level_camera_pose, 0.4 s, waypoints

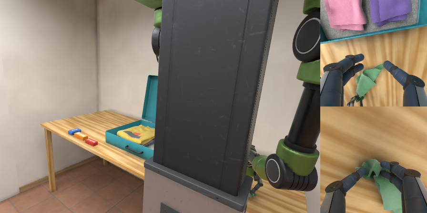R 490 598 809, 0 100 0, -99 0 12, 29, tips 0 -24 145, 12 22 146, -12 22 146. L 305 451 1131, 0 100 0, 76 0 65, 41, tips 0 30 146, 12 -28 147, -12 -29 147. Base. Camera 636, 1 23 97, 100 -6 0
R623649452500600500401500512029t500500500i500500500m500500500 L576613533500600500576500565041t500500500i500500500m500500500 B500500500

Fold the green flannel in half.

R623644452500600500400500505038t500496500i500504500m500505500
